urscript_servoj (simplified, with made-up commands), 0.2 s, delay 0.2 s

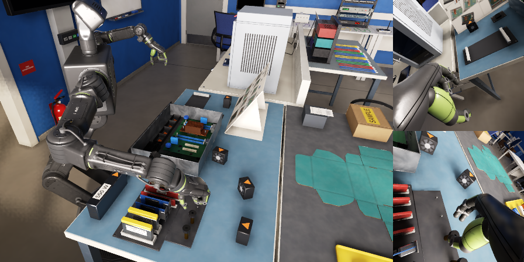R joints 108 101 -111 75 116 -60 -51, 352 -632 81, 1 0 -100, 95 30 1, 36, tips 15 21 125, 23 72 125, 6 72 125, -10 40 66, -21 39 60. L joints 98 104 -81 126 94 -68 8, 347 399 193, 0 0 -100, -97 26 0, 37, tips 15 -11 124, 15 -83 125, 6 -44 74, -10 -40 66, -21 -39 59. Torso joints 417. Base. Camera 225 -1188 745, 19 81 -56, 98 -21 3
right: servoj([1.8890, 1.7693, -1.9319, 1.3134, 2.0194, -1.0501, -0.8942])
right: rq_move(159)
right: set_thumb([0.015, 0.021, 0.125])
right: set_index([0.023, 0.072, 0.125])
right: set_middle([0.006, 0.072, 0.125])
right: set_ring([-0.010, 0.040, 0.066])
right: set_little([-0.021, 0.039, 0.060])
left: servoj([1.7189, 1.8181, -1.4193, 2.1933, 1.6339, -1.1883, 0.1324])
left: rq_move(156)
left: set_thumb([0.015, -0.011, 0.124])
left: set_index([0.015, -0.083, 0.125])
left: set_middle([0.006, -0.044, 0.074])
left: set_ring([-0.010, -0.040, 0.066])
left: set_little([-0.021, -0.039, 0.059])
set_torso([0.417])
set_base([0.000, 0.000, 0.0000])

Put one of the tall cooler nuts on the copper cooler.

right: servoj([1.9379, 1.7586, -1.9826, 1.2348, 2.0352, -1.0592, -0.9376])
right: set_index([0.024, 0.072, 0.125])
right: set_middle([0.006, 0.073, 0.125])
left: servoj([1.7184, 1.8183, -1.4202, 2.1935, 1.6331, -1.1873, 0.1323])
left: rq_move(155)
left: set_middle([0.006, -0.043, 0.073])
